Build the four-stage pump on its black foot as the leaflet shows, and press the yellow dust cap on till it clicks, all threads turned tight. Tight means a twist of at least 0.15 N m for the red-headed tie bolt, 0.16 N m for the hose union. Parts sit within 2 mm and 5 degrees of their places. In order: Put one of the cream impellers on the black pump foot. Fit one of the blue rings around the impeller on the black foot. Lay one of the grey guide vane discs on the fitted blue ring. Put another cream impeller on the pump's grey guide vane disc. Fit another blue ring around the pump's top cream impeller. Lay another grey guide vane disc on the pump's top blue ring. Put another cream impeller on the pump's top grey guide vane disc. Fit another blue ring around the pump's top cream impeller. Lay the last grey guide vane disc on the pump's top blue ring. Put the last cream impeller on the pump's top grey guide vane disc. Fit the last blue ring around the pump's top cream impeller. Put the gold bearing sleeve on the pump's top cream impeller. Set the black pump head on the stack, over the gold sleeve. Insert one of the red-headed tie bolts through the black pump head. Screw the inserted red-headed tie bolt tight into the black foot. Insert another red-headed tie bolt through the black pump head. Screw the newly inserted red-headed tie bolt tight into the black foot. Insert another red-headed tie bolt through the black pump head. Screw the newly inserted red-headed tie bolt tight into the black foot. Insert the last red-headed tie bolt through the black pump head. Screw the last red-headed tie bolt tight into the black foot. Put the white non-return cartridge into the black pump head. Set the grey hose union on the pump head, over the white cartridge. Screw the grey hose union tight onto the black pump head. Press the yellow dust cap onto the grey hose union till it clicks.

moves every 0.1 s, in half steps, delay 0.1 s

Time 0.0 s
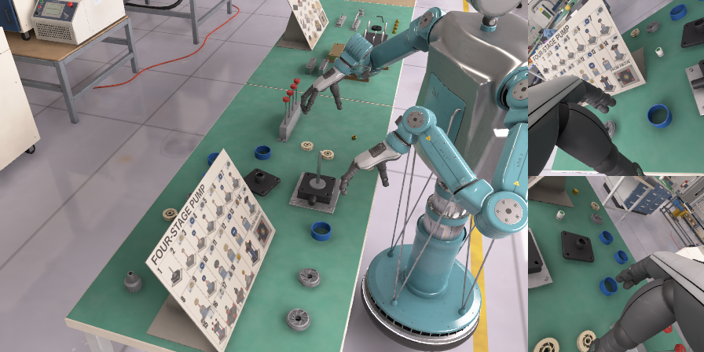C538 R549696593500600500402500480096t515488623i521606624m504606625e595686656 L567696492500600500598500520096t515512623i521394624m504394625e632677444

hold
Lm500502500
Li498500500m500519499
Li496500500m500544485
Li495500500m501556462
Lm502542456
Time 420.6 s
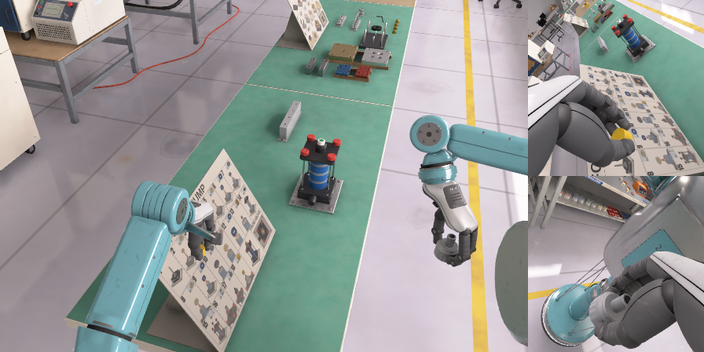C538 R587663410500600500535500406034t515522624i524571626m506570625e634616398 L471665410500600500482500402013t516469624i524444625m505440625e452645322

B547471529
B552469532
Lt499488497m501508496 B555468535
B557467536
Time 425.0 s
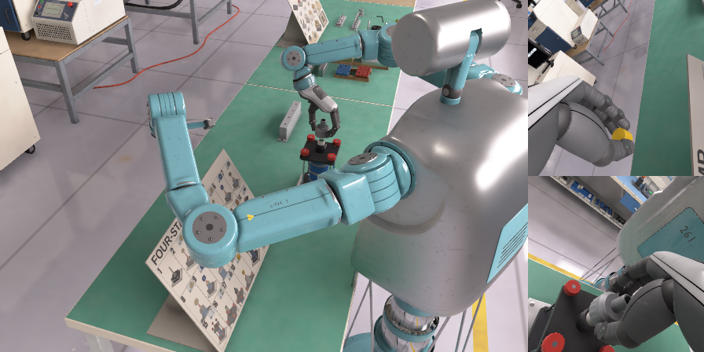C538 R543685542500600499580500440033t515522624i524571625m506570625e589627559 L446666479500600500538500408013t515470624i524444625m507440624e478645395

R500500500
hold
R500502500
R499506497498500499500
R499512497496500500500
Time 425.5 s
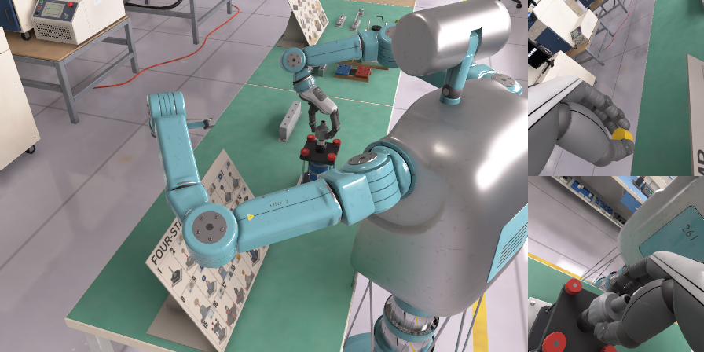C538 R543686542500600499580499440033t515522624i524571625m506570625e589628559 L446666479500600500538500408013t515470624i524444625m507440624e478645395

R499524497
R498530499
R500526500
R500518500
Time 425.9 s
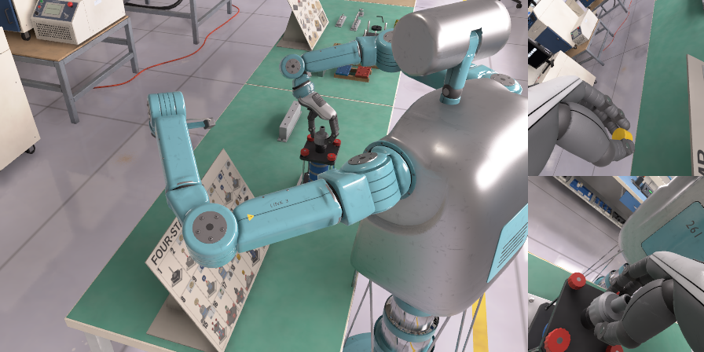C538 R543691542500600497580499440033t515522624i524571625m506570625e588631559 L446666479500600500538500408013t515470624i524444625m507440624e478645395

R500514500
R500512500
hold
hold
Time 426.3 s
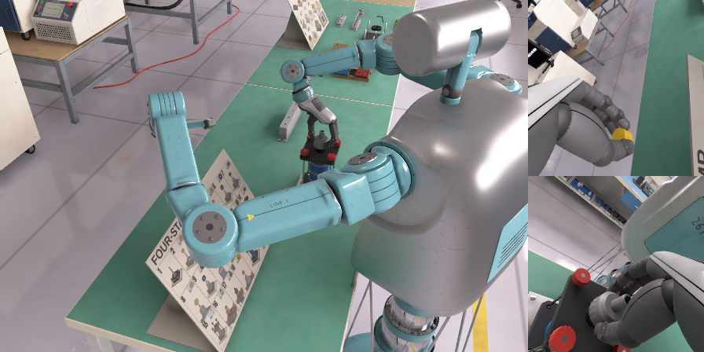C538 R543693542500600498580499440033t515522624i524571625m506570625e588633559 L446666479500600500538500408013t515470624i524444625m507440624e478645395

hold
R500502500503548499500t503520495i498488497m500492498e526496520
R500502500505598498500
R501502503503616499500e578494554
R501502503500618500500
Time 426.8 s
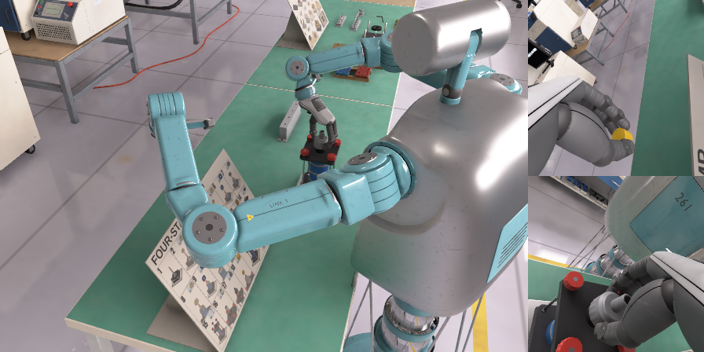C538 R543694542500600500546500411033t515522624i524571625m506570625e598632566 L446666479500600500538500408013t515470624i524444625m507440624e478645395

R501502503500618500500e601484548 Lt499487496
R501502503500618500500
R503502504499616502500e596466527
R504502502499612502500
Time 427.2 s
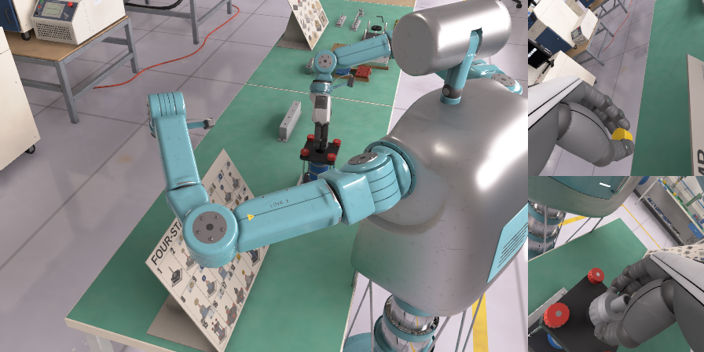C538 R542694542501600501461501408033t514522624i524571625m507570625e619627574 L446666479500600500538500408013t515469624i524444625m507439625e478645395

R502500501499592502500e546434499 Le500500500
R503500499499570502500
R501502498500558500500
R499502497500556500500e460388448
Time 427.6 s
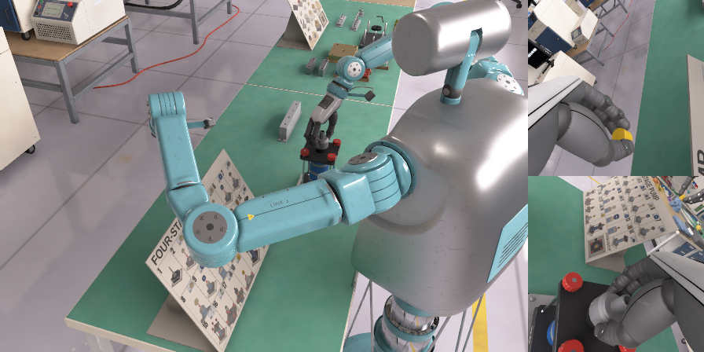C538 R543694542500600500414500449033t514522624i524571625m506570625e624612572 L446666479500600500538500408013t515469624i524444625m507439625e478645395

R502502501500546500500e449392438
R504500502498532499500e467436456
R503502499499526497500e490484488
R501502498498524499500
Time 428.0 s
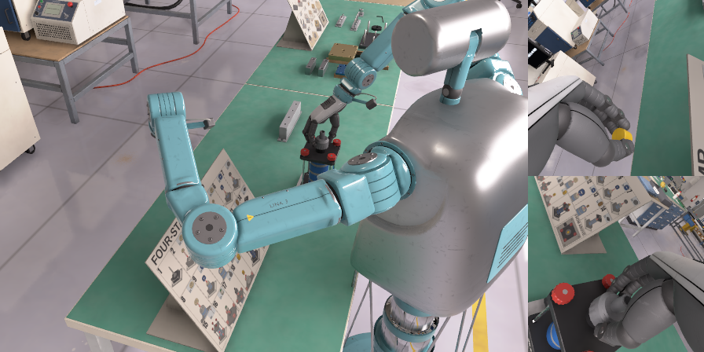C538 R543694542500600500403500476033t514522624i524571625m506570625e617597563 L446666479500600500538500408013t515469624i524444625m507439625e478645395

R500502500500524500500
R500500500500524500500
R500500500500524500500
R500502500500524500500t505521495
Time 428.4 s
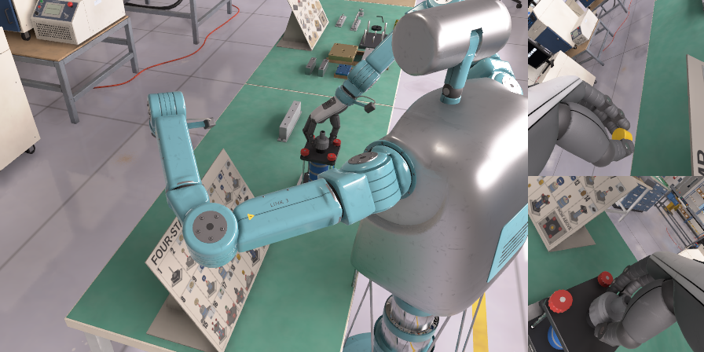C538 R543694542500600500400500493033t514522624i524571625m506570625e622605569 L446666479500600500538500408013t515469624i524444625m507439625e478645395

R500502500500524500500
R500500500500524500500
R501502498501544498500
R501502498499580497500e461520498
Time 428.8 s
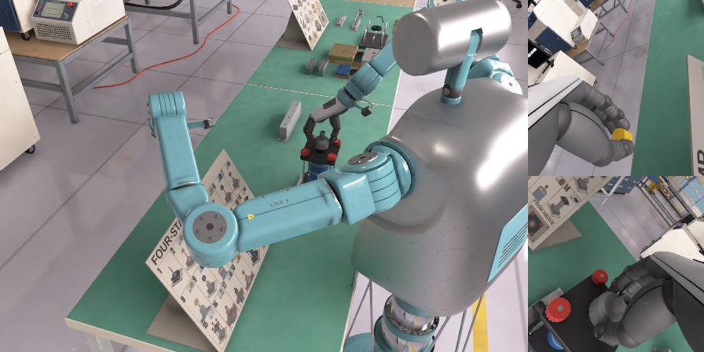C538 R543694542500600500401500513033t515521624i524571625m506569625e622609570 L446666479500600500538500408013t515469624i524444625m507439625e478645395

R501502498500608500500e426512482
R501502498500616500500
R499502497500618500500e401508460
R499502497500618500500
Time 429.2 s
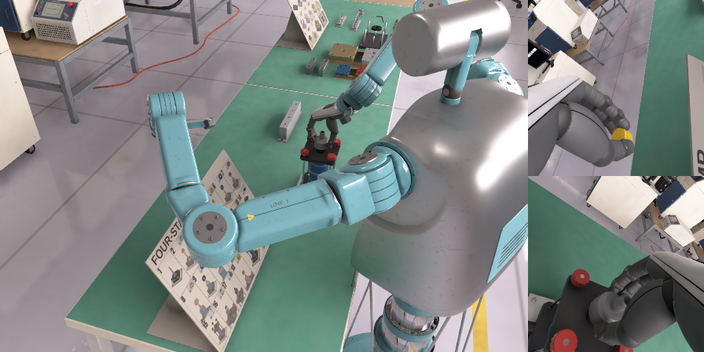C538 R543694542500600499438500579033t515521624i524571625m506569625e605612565 L446666479500600500538500408013t515469624i524444625m507439625e478645395

R499502497501618498500e410522451
R499502497501618498500
R500502496501592498500
R499502497501546498500
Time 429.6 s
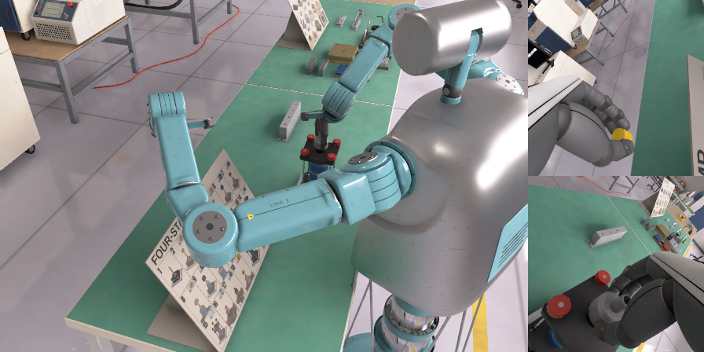C538 R543694542499600500518500598033t515521624i524571625m506569625e590617557 L446666479500600500538500408013t515469624i524444625m507439625e478645395

Rt502521495 Lt501487496m499509497
hold
R498500499498500499500
hold
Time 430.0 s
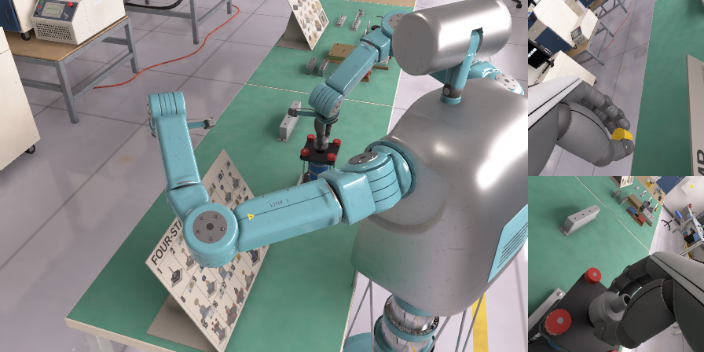C538 R543694542500600501530499595033t515522624i524571625m506569625e589618556 L446666479500600500538500408013t515469624i524443625m506439625e478645395

hold
R501502498t501511498i499494499m500496499
Rt501500500i500499500m500499500
Rt500499500i500501500m500501500
R498500499500492500500t500498500i500501500m500502500e502494501
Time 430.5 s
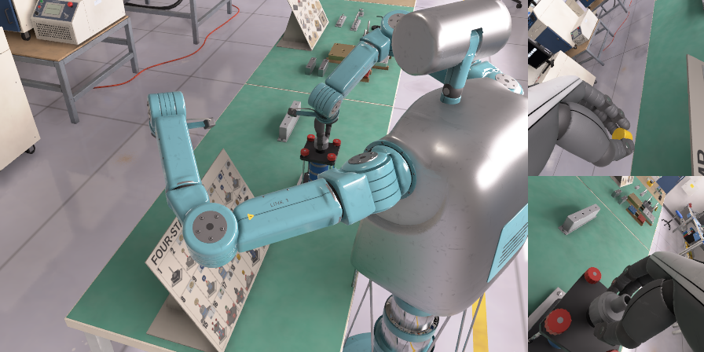C538 R543694541500600500530500595035t515520624i524572625m506570625e589618556 L446666479500600500538500408013t516469624i524443625m506439625e478645395

R499500502500452500500t500498500i500502500m500502500e520482510
R499500502500408500500t500497500i500502500m500502500
R502500501500386500500t500496500i500504500m500504500e569470540
R502500501498382499500i500502500
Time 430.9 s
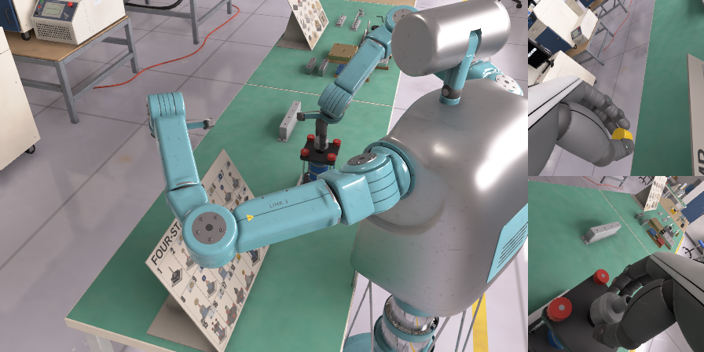C538 R543694542500600500484500599041t515518624i524574625m506573626e597613561 L446666479500600500538500408013t516469624i524443625m506439625e478645395

R499500502498382499500t500499500m500503500e597486548
R499500502499382502500
R501500503499382502500e600494534
R501498503499388502500i500501500
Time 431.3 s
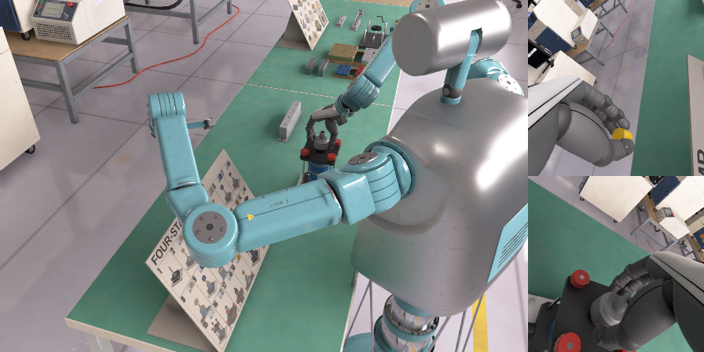C538 R543694542501600500414500550045t515516624i524576625m506577626e618611570 L446666479500600500538500408013t516469624i524443625m506439625e478645395

R498498504499422502500
R496498503497456501500
R499500502498474499500e498476490
R499498502500478500500
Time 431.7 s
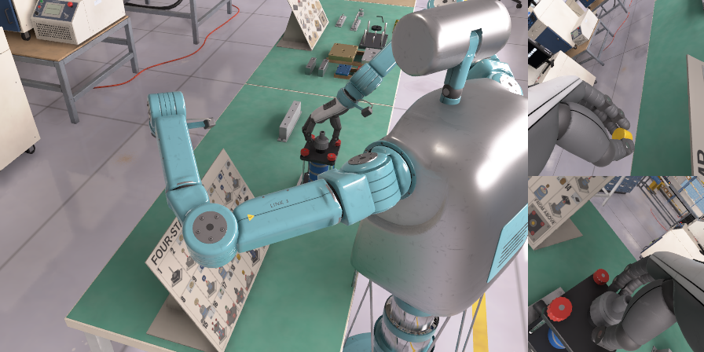C538 R543694542500600500400500501045t515516624i524577625m506577626e623607570 L446666479500600500538500408013t516469624i524443625m506439625e478645395

R500500500500476500500
R500502500498476499500
R500500500498476499500
R500500500500476500500e473460470
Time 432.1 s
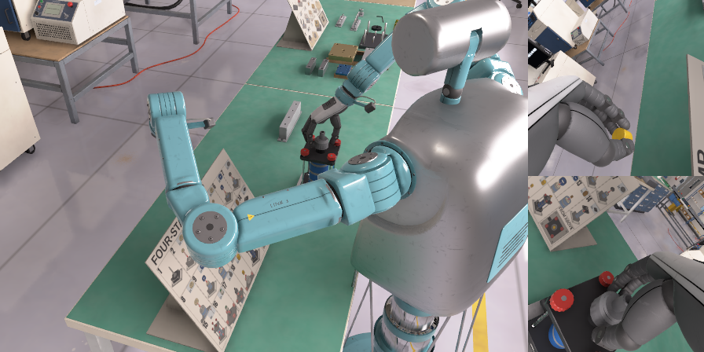C538 R543694542501600500401500483045t515516624i524577625m506577626e619600566 L446666479500600500538500408013t516469624i524443625m506439625e478645395

R498498504502478501500e487484486 Lt499488497
R496500503502472501500e518538525
R498502499500458500500
R502502501498446499500e539612554
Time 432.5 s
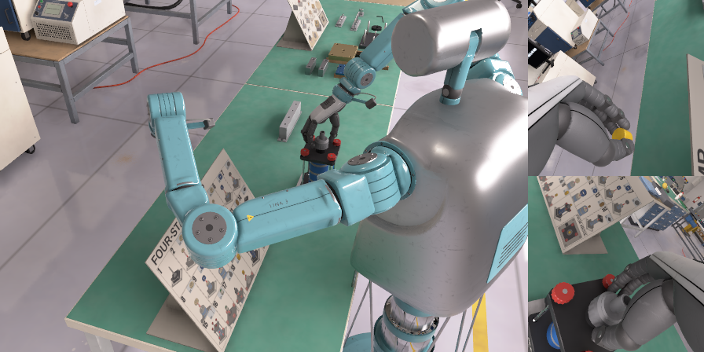C538 R543694542500600501407500464045t515516624i524577625m506577626e622608570 L446666479500600500538500408013t515469624i524443625m506439625e478645395

R503498504500442500500
R499498497500434500500
R498502499500414500500
R499502502500396500500e438558493
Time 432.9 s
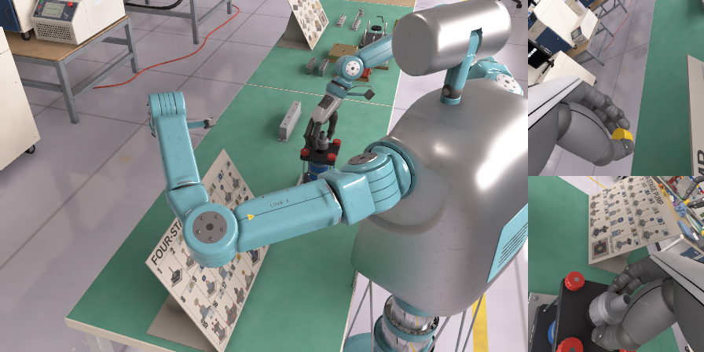C538 R543694542501600500433501425045t515516624i524577625m506577626e622626574 L446666479500600500538500408013t515469624i524443625m506439625e478645395

R498502499500386500500
R497500496500382500500e401524465
R499502497500382500500
R499500497502382501500e401504447
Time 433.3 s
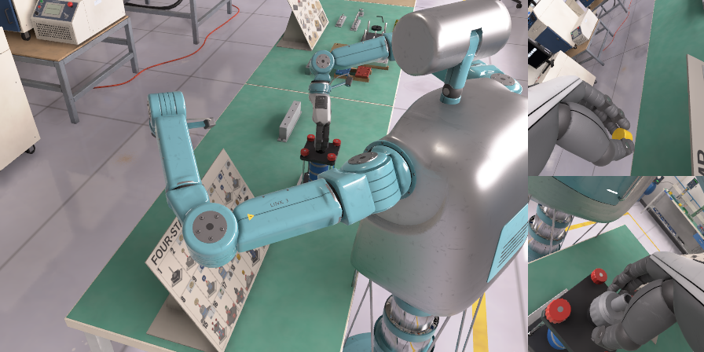C538 R543694542500600499511499401045t515516624i524577625m506577626e602633568 L446666479500600500538500408013t515469624i524443625m506439625e478645395

R501500498504380500500e409492441
R500500500504392500500e425486445
R500500500503436499500
R499500502503478499500
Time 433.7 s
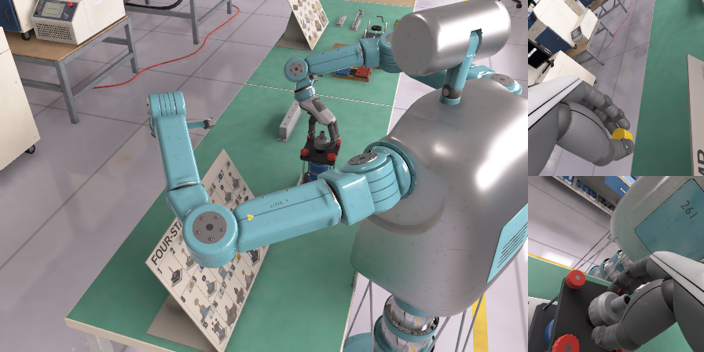C538 R543694541500600498579499439045t515516624i524577625m506577626e588632558 L446666479500600500538500408013t515469624i524443625m506439625e478645395

hold
hold
Rt500504500i500496500m500496500
Rt500505500i500495500m500494500
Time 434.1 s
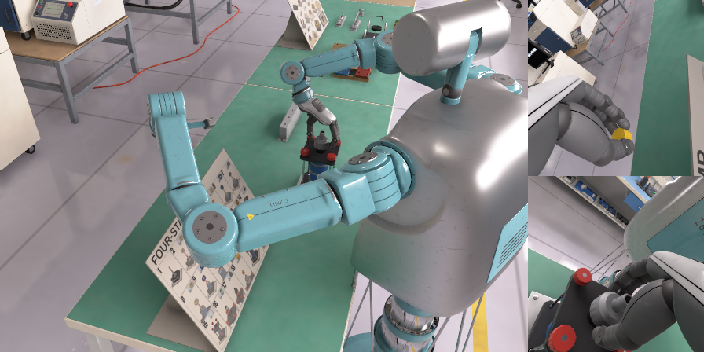C538 R543694541500600499581500442045t515516624i524577625m506577626e588631558 L446666479500600500538500408013t515469624i524443625m506439625e478645395

Rt500505500i500495500
Rt500505500i500495500m500495500
Rt500503499i499498499m500498499
R500500500500508500500t501511498i499495499m500495498
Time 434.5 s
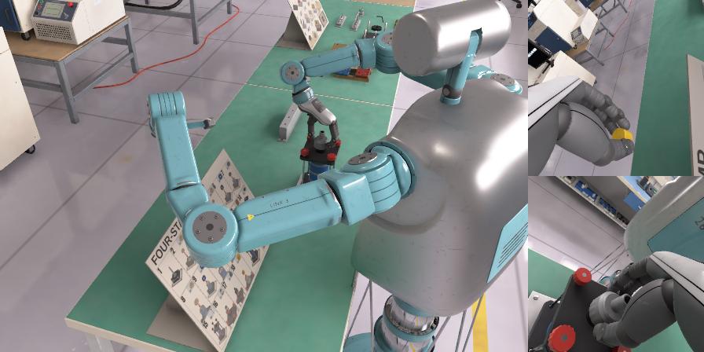C538 R543694541500600500581500442036t515520625i524572626m506571626e588631558 L446666479500600500538500408013t515469624i524443625m506439625e478645395

R499500502502548501500t501519496i499491498m500491497
R499500502500592500500t502521495i499490498m500490497e555498542
R501500503500614500500t502521495i499489498m499489497
R501500503500618500500i498489498e591490554
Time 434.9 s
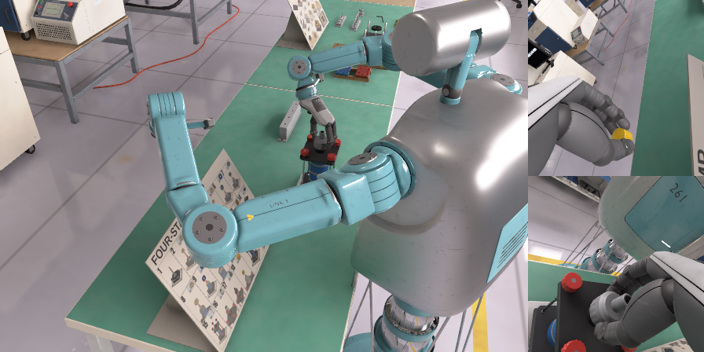C538 R543694542500600501538501407034t514522624i524572625m506571625e598631565 L446666479500600500538500408013t515469624i524443625m506439625e478645395

R501500503500618500500
R501500503499620502500e601472539
R501500503499620502500
R502500501499616502500e575440512
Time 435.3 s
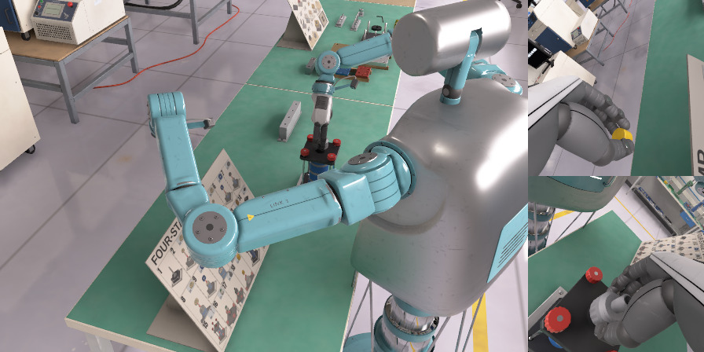C538 R543694542501600501453501412034t514522624i524571625m506570625e618625574 L446666479500600500538500408013t515469624i524443625m506439625e478645395

R500500500499598502500
R500500500499578502500
R499500497499568502500e473384452
R502500501500558500500e451380434
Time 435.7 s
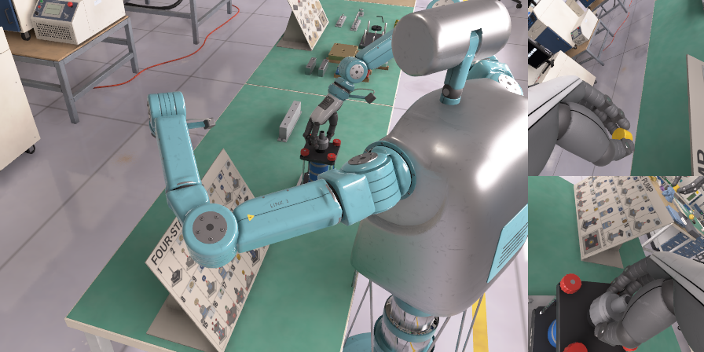C538 R543694542500600500410500457033t514522624i524571625m506570625e621606569 L446665479500600500538500408013t515469624i524443625m506439625e478645395

R502500501500540500500e464426452
R503500499498526499500e488472480
R503500499498522499500e505502503
R500500500500522500500
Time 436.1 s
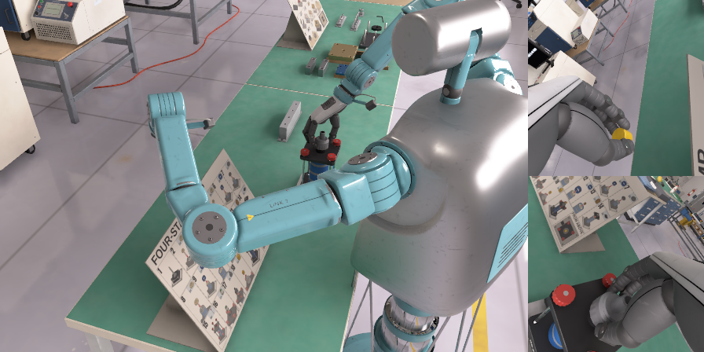C538 R543694542500600500402500479034t514522624i524571625m506570625e617597563 L446666479500600500538500408013t515469624i524443625m506439625e478645395

R498500499500522500500
R499500502500522500500
R499500502500520500500
R500500500500520500500
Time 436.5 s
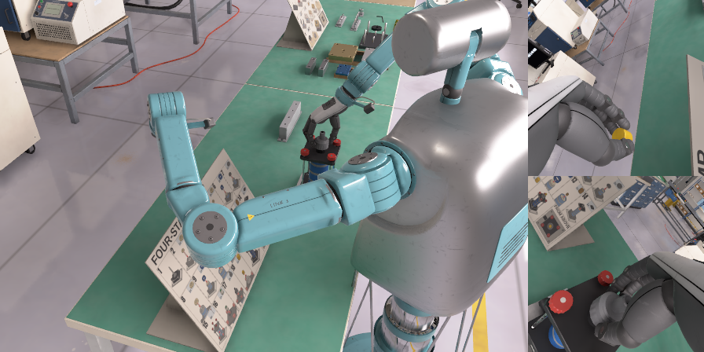C538 R543694542500600500400500495034t514522624i524571625m506570625e621604568 L446666479500600500538500408013t515469624i524443625m506439625e478645395

R500500500500522500500
R500500500500522500500
R500500500500536500500
R501500498500572500500
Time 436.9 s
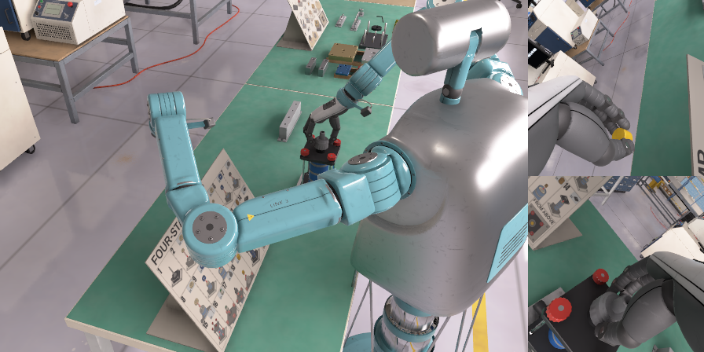C538 R543694542500600500401500515034t514522624i524571625m506570625e622609570 L446666479500600500538500408013t515469624i524443625m506439625e478645395

R501500498500604500500e439522491
R501500498500616500500e409508471
R501500498503618499500
R499500497503618499500e399510452
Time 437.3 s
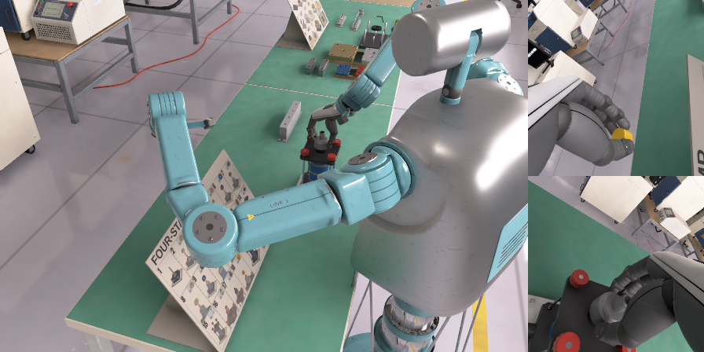C538 R543694542500600499443500582034t514522624i524571625m506570625e606612566 L446666479500600500538500408013t515469624i524443625m506439625e478645395

R499500497501618498500
R499500497500620500500e421526452
R499500497501600498500
R500500496501554498500
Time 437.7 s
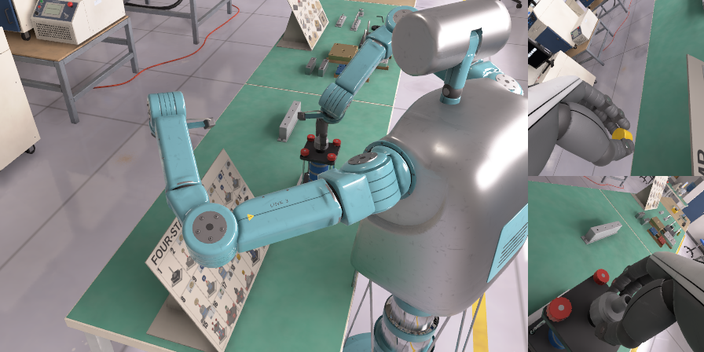C538 R543694542500600500522500597034t514522624i524571625m506570625e590617557 L446666479500600500538500408013t515469624i524443625m506439625e478645395

R501500498
R500500500500502500500
hold
Rt502513497i499493498m500494498
Rt500502500i500499500m500499500
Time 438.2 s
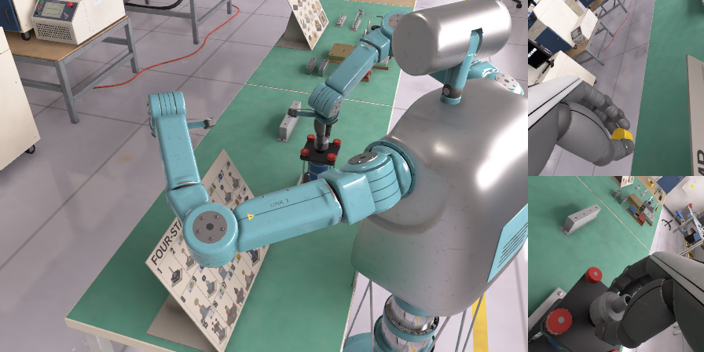C538 R543694542500600500529500596035t514521624i524572625m506571626e589618556 L446666479500600500538500408013t515469624i524443625m506439625e478645395

Rt500499500i500501500m500501500
Rt500499500i500502500m500501500
R500500500500484500500t500498500i500502500m500502500
R500500500500438500500t500498500i500502500m500502500
R501500503500398500500t500496500i500504500m500505500e557468534
R503500504498384499500t501497500i500503500
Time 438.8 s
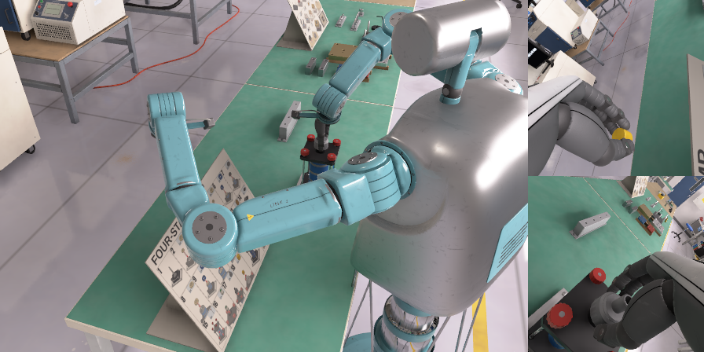C538 R543694542500600500499500600040t514519624i524575625m505574626e595615560 L446666479500600500538500408013t515469624i524443625m506439625e478645395

R502500501498382499500t501498500m501503500e589478546
R500500500499382502500t501500500
R500500500499382502500e600492538
R501500503500382500500
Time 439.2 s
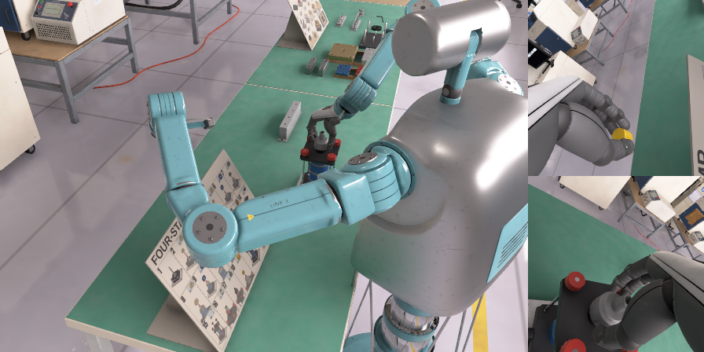C538 R543694542500600500423500563045t515517624i524577625m506577626e614611569 L446666479500600500538500408013t515469624i524443625m506439625e478645395

R499498502500396500500
R498498504499434502500
R498498504497464501500e510478494
R499500502497476501500
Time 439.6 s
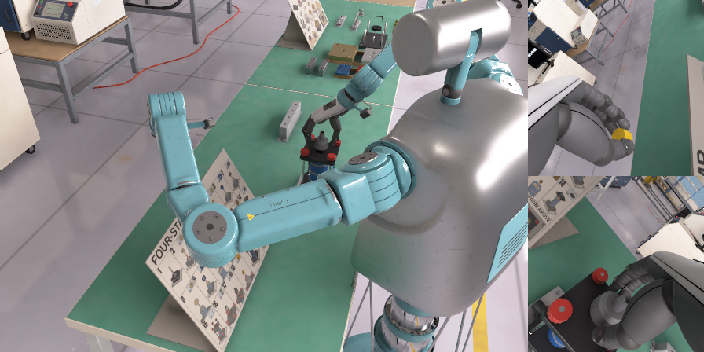C538 R543694542500600501400500505045t515517624i524577625m506577626e623608570 L446666479500600500538500408013t515469624i524443625m506439625e478645395

R497500501500478500500
R500500500500476500500
R500500500498476499500
R501500498498476499500
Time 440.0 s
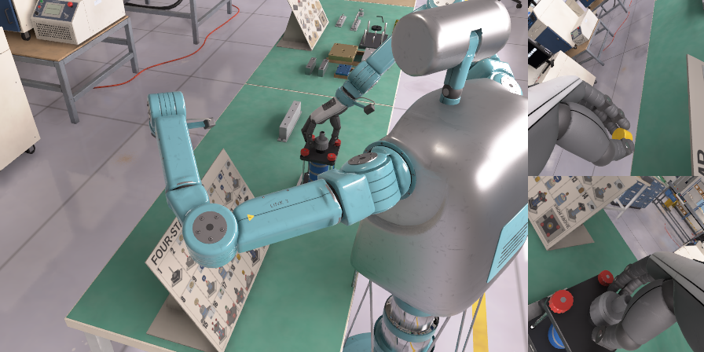C538 R543694542500600500401500487045t515517624i524577625m506577626e621603567 L446666479500600500538500408013t515469624i524443625m506439625e478645395

R498500499500478500500e470462471
R498500504502478501500e486486488
R497500501502472501500e521542529
R498500499500460500500
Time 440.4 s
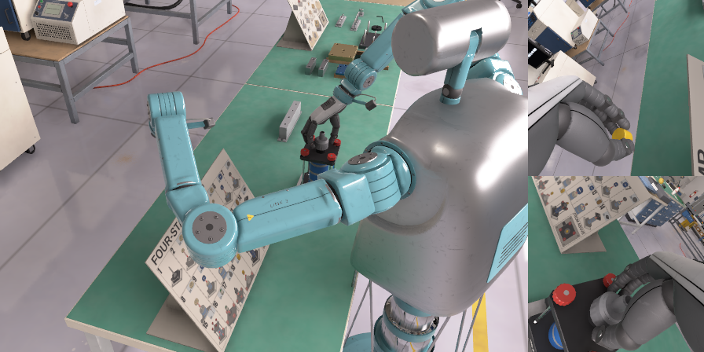C538 R543694542500600501405500470045t515517624i524577625m506577626e619602566 L446666479500600500538500408013t515469624i524443625m506439625e478645395

R501500503498452499500
R503500504500448500500
R501500498500446500500
R498500499500428500500
